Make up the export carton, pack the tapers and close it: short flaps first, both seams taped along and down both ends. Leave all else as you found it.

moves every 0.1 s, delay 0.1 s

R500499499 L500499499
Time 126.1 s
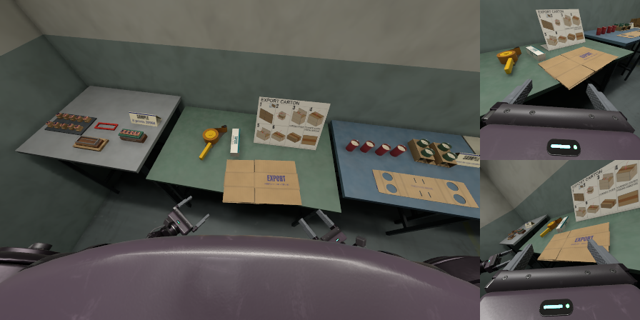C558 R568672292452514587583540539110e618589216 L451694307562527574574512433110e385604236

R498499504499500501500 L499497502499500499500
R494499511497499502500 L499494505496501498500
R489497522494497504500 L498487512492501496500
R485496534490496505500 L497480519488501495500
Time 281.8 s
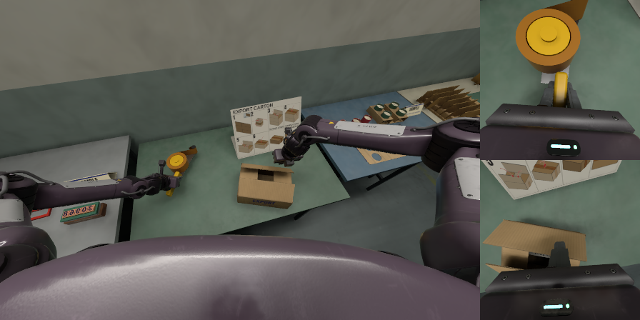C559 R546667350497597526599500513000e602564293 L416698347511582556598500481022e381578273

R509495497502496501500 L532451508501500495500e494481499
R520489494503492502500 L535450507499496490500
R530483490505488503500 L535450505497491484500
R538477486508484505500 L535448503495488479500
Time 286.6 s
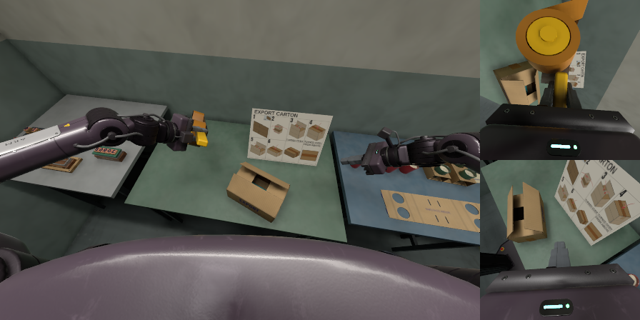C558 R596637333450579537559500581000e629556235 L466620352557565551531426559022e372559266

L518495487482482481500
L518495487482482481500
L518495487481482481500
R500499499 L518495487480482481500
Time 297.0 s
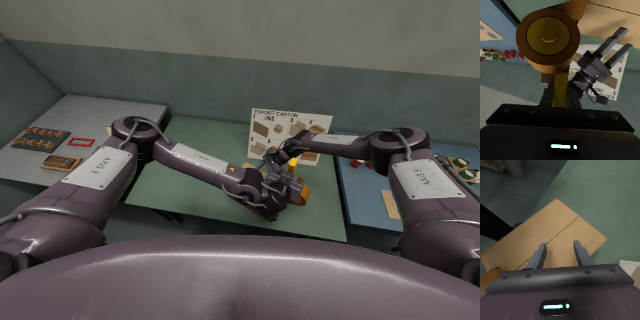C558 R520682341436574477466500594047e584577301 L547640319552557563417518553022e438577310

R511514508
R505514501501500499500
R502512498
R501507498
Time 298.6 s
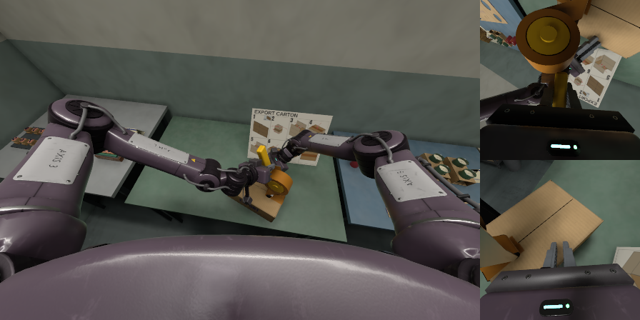C558 R526688347438575478466499594011e579581302 L526642333564552557423542547022e414567308

L471507516496500496500
L472508516497500496500
L472508517497500495500
L472509516496499496500
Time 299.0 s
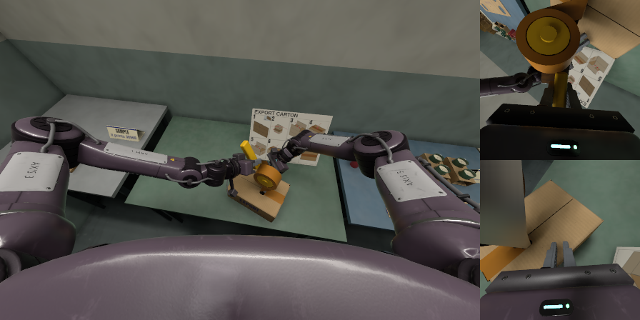C558 R526688347438576478466500594011e579581302 L515644340569549553428553545022e401569300

L472509516496499496500e482506484
L473509516497500496500
L472509517497500496500
L472509517497499496500
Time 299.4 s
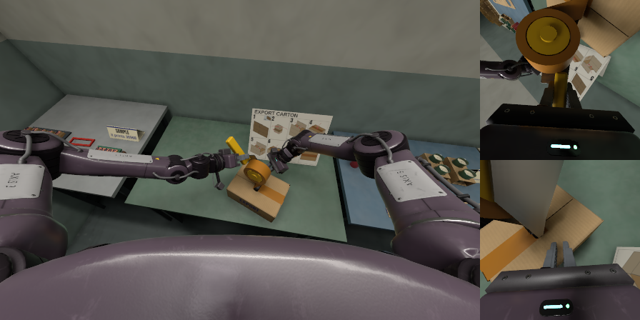C558 R526688347438576478466500594011e579581302 L503646347574544550434564541022e393571293

L472509517497499496500
L473509516497500496500
L473509516497500496500e498500498
L474510516497499496500
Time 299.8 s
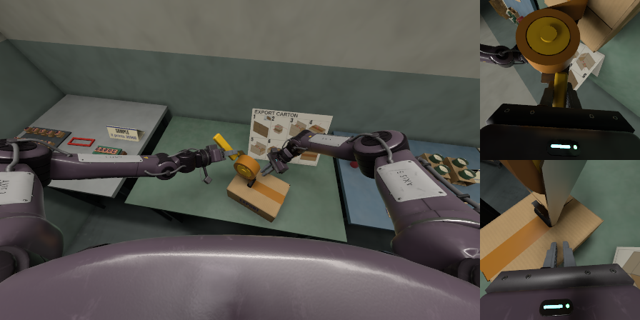C558 R526688347438576478466500594011e579581302 L493649353578540548440571537022e389572289

L475510516496499496500
L475511515496499495500
L475512515497500495500
L476512515497500495500
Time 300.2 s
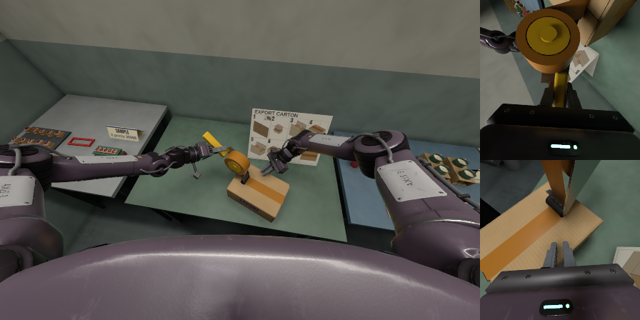C558 R526688347438576478466500594011e579581302 L481653360582535545449580532022e388575287

L476511516497499496500
L477511515497499496500
L480510514497499497500
L482508512498499497500
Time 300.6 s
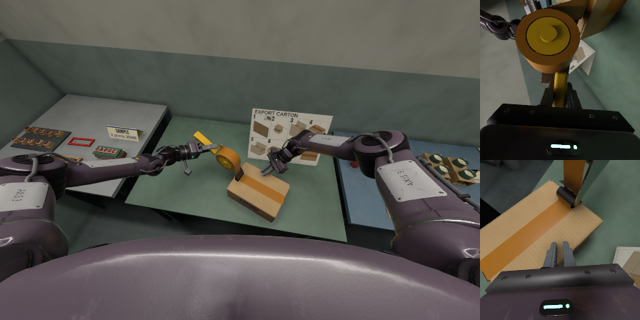C558 R527688347438576478466500594011e579581302 L469658367586527542460588525022e391582286

L485507510499500498500
L488508508499500499500
L493509506
L497509503499500499500
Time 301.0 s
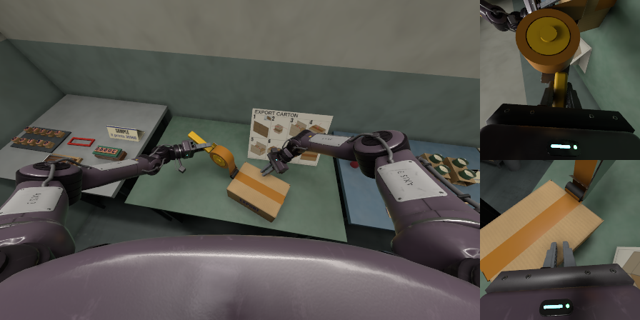C558 R527688347438576478466500594011e579581302 L462662372588525542464591522022e395588286

L501510500499500498500
L504512498499499498500
L505513497
L505512496
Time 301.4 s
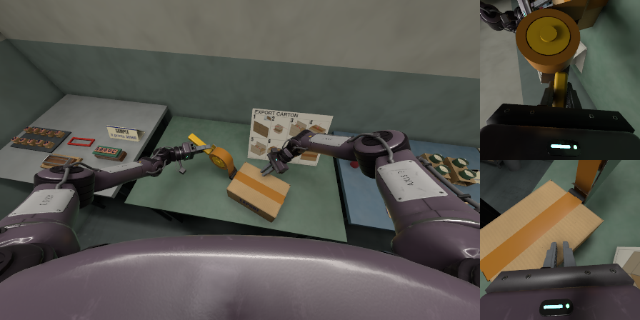C558 R527688346438576478466500594011e580581302 L461667373587525542464590522022e398593286

L505510497
L505505497
L508498497500501500500
L512491494502501503500e494486507
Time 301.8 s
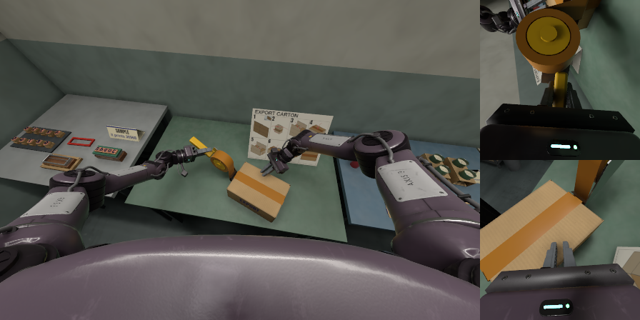C558 R527688346439576478466500594011e580581302 L461672372587525543463590522022e402596286

L516483491504501507500e486472509
L520478488506501511500
L524474486508501513500
L525475485509501514500
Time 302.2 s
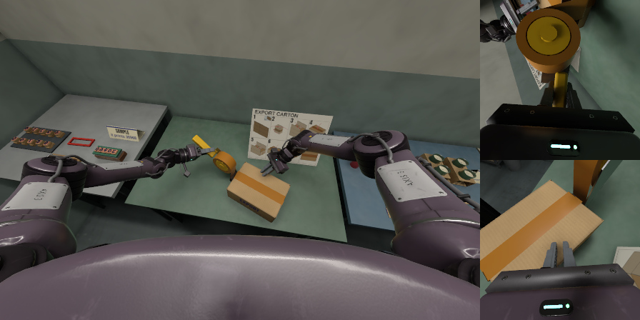C558 R527689346439576478466500594011e580581302 L466668369582535546449581530022e395584289

L523478486508501513500
L520482488506501510500e493487498
L515487490504501506500
L510491493502502503500
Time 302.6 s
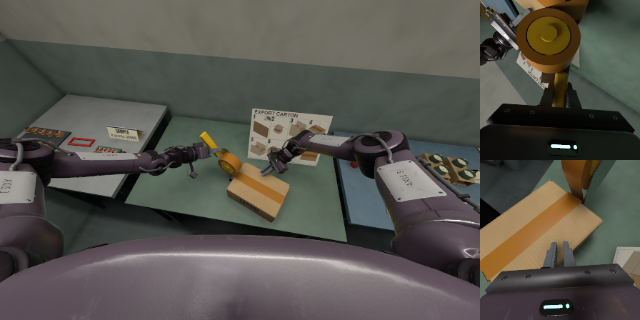C558 R526689346438576478466500594011e579581302 L475659364571547552431560540022e389572289

L506495496
hold
L503498498
hold
L502498499
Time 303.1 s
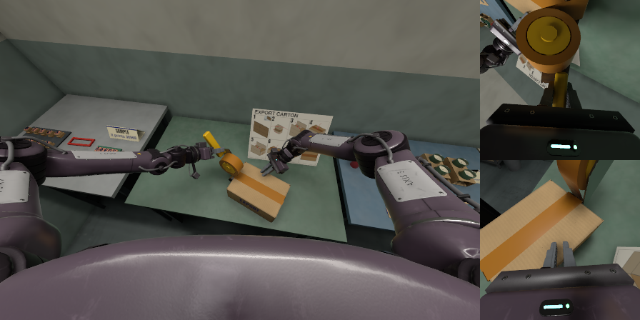C558 R527689346439576478466500594011e579581302 L477657363569549553428555543022e389570289

L498495501
R500506498 L492490504499500497500
R501502498 L484482509500500499500
R502495497 L478474511501500501500
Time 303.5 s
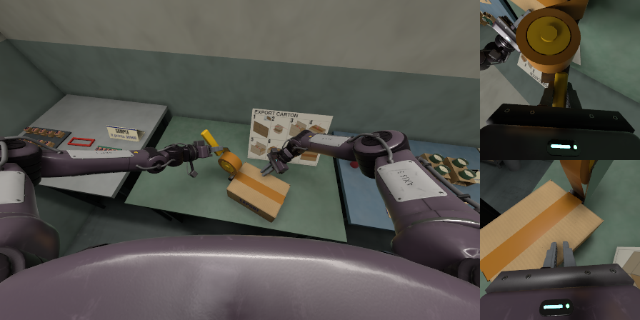C558 R526688346438576478466500594011e579581302 L474654364570548552429556543022e387569288

R505481497 L481461507501500502500
R508465496500501499500 L486452499501500502500e484476483
R515456492500505500500 L488451495501500499500e486478483
R522454488500508500500 L486456494498500495500
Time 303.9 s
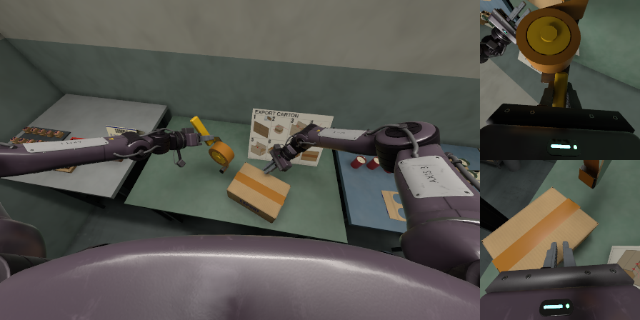C559 R529678344439577479468500595011e587573300 L466637365569550553428553544022e380560279

R530456485500512500500 L484465496495500491500
R533459485500516501500 L481474498495501490500
R531467489500519500500 L481482498500504495500
R525474495500520500500 L483486498507509502500
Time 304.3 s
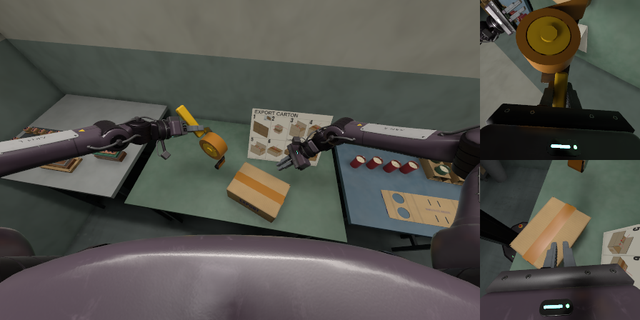C558 R540661340436577491485500599011e609561287 L459625365574545549434563542022e374555271

R517481501499522500500 L486491497515514511500
R511486505499523500500 L487495496522518518500
R509489508500523500500 L488497495525519520500
R509490508500523500500 L488497494525519521500e498498496
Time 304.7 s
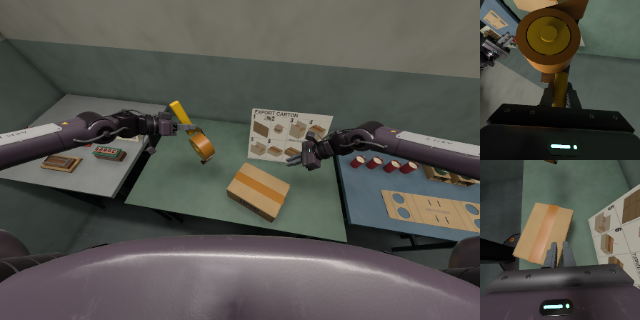C558 R549651341438577515523500597011e620558271 L452621364576549543438534571022e373553268

R509489508499524500500 L488497494525520521500e499498497
R509489508500524500500 L488496495525520521500e498497497
R509489508500523499500 L488496495526520522500
R509490507500523499500 L488496495526521522500
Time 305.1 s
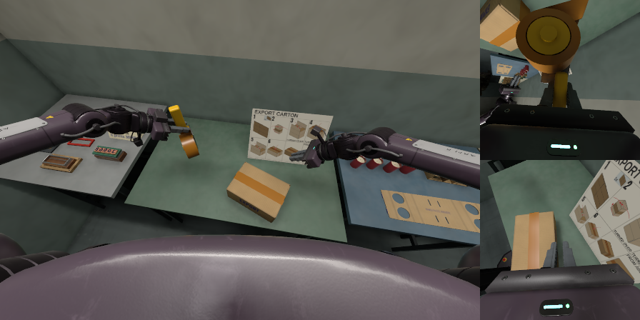C558 R553647345448578535557501582011e624558263 L446620362570557542460483590022e372551265

R510490507500524500500 L488497495526521522500
R511489507500524500500 L487497496526520522500
R511489507500523499500 L488496496526520523500
R511489507500523499500 L488497496526520523500
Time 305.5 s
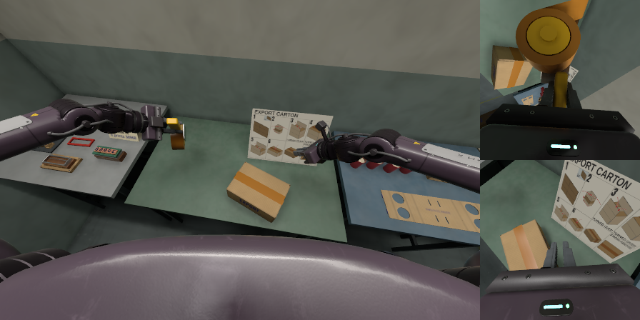C558 R558642349464578551583501556011e626558258 L441619361563563545501441580022e371550261

R510490506499522500500 L489501497525521522500e499505495
R509491504499519500500 L490507498523521523500e499505498
R507494503500514499500 L493522501520520524500
R504497501500508499500 L497537505517519525500
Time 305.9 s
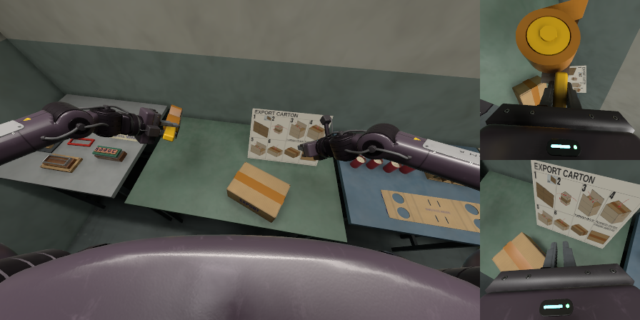C558 R562638352482579559596500528011e626558260 L436622361555566551546425547022e370552257

R502498500500504500500 L499550507513519525500
L500556508512519525500e514509536
Re499497504 L500559508512519526500e518516537
L500560508512518526500e521518538
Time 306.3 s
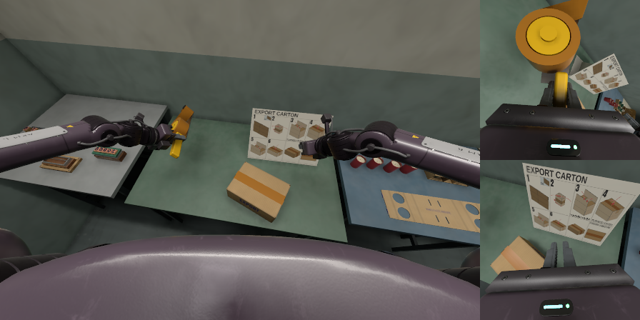C559 R563637352486579560597500523011e625557260 L435645364544575550581444514022e373553269

L500558509512518526500e523524535
L499558509512518526500e525527532
L499558509511518523500e528534529
L499557510509516520500e530537524
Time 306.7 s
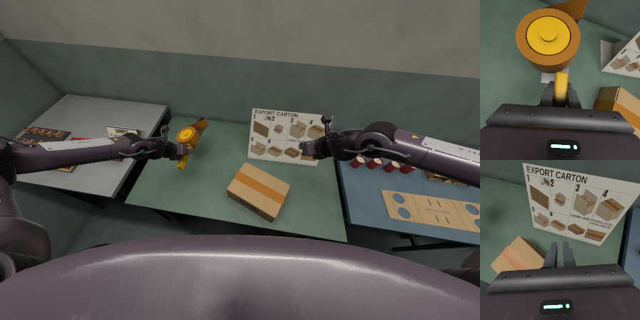C559 R562638352486579560597500523011e625556261 L435672369528581552596479481022e383563284

L498556510506512515500e533537521
L497553509504508509500e536537519
L496548506502505504500e534538511
L497542504501503501500e532538504
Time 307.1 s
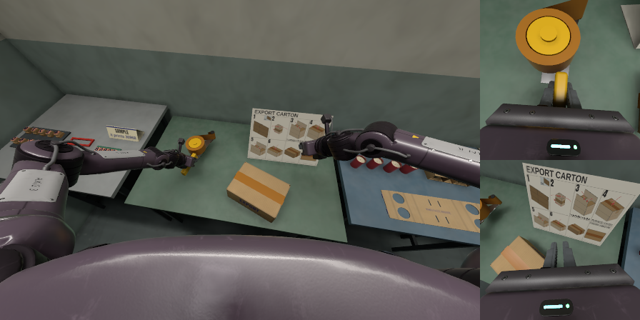C559 R562638352486579560597500523011e625557260 L434698373521582553593499464022e397579293

L498534502e530534501
L499524501502500500500
L499513501
L500506499502500500524
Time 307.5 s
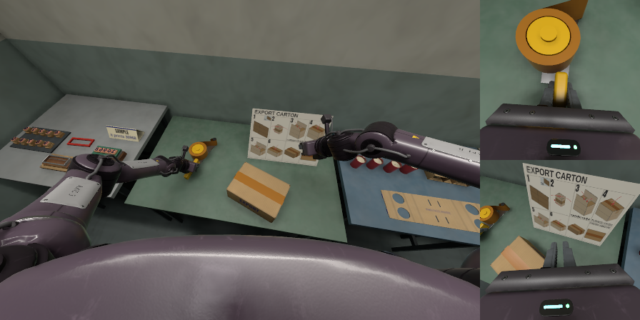C559 R562638352486579560597500523011e625557260 L434712374522583552592499462022e409592293

hold
L500499498
hold
hold
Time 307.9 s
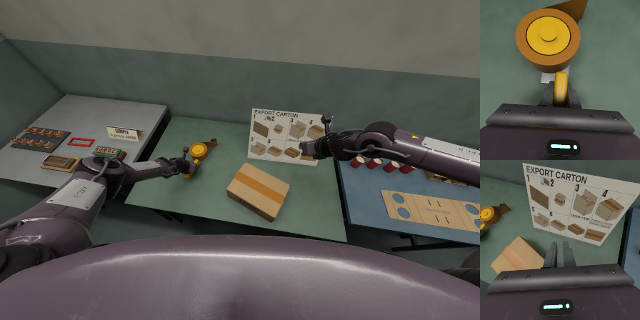C558 R562638352486579560597500523011e625557261 L434713375522582553592500462029e411595293

hold
hold
hold
L499493497500500500505
L498484495500500500509
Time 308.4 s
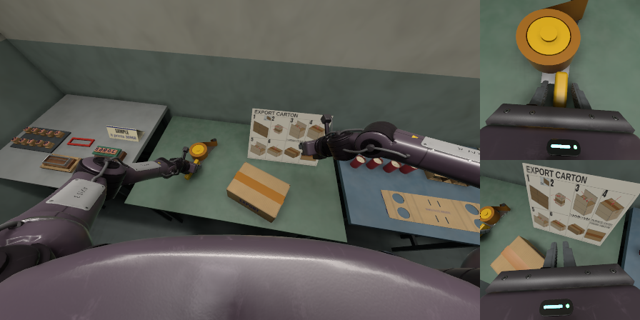C558 R562638352486579560597500523011e625557261 L433713375522582553592500462046e411595293

L497474493
L497467491500500500505
L499466494500499500500
R500499499500500500540 L502471498500499500500
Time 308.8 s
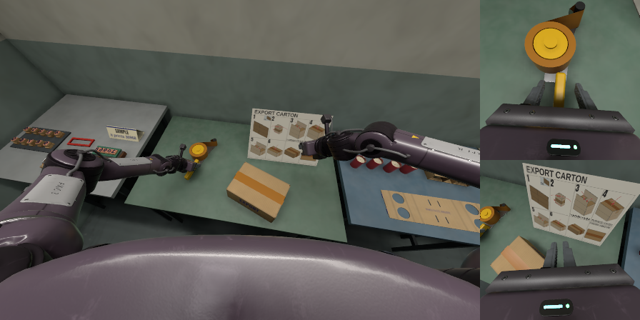C559 R562638352486579560597500523011e625557261 L433703372522582553593500462060e400585293

R500500499500500500540 L504481502
R500500499500500500540 L505491504501499499500
R500500499500500500540 L503497503
R500499499500500500540
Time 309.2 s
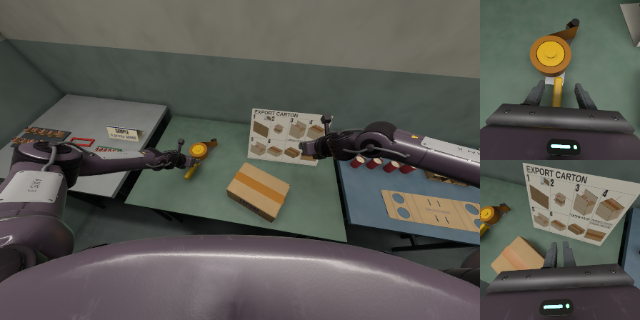C558 R562638352486579560597500523011e625557261 L434695373521582554593500463060e396579293

R500499499500500500539
hold
hold
hold
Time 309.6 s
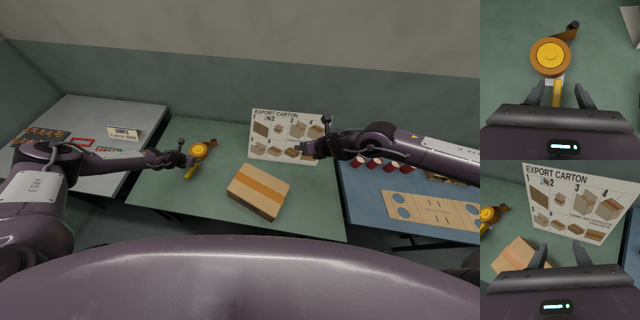C558 R563638352486579560597500523051e625557261 L434694373521581555593500464060e396579292

hold
hold
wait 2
R500499498 L501499499
hold
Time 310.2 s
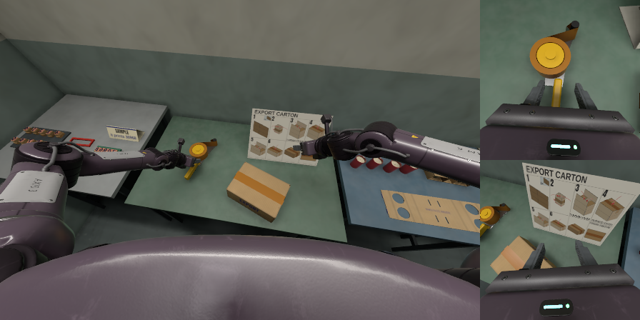C558 R563638352486579560597500523061e625557261 L434694373521581555593500464060e396579292

hold
hold
hold
hold
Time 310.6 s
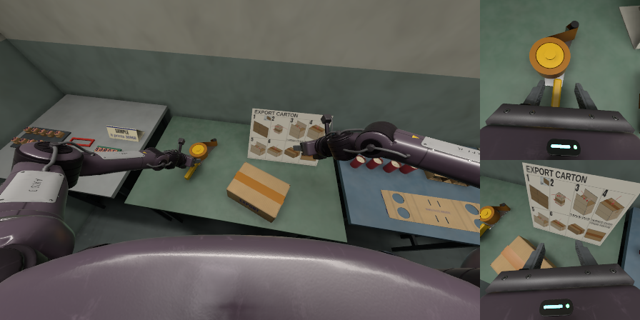C558 R563638352486579560597500523061e625557261 L434694373521581555593500464060e396579292

hold
hold
hold
hold
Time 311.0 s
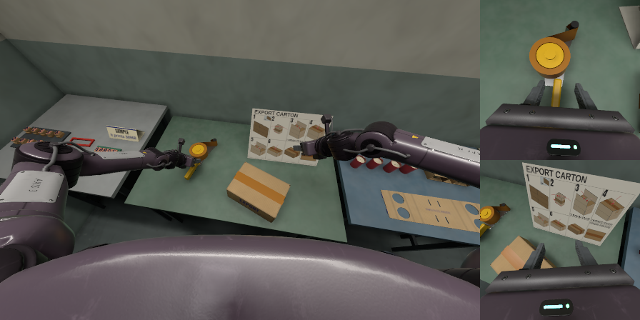C558 R563638352486579560597500523061e625557261 L434694373521581555593500464060e396579292

done
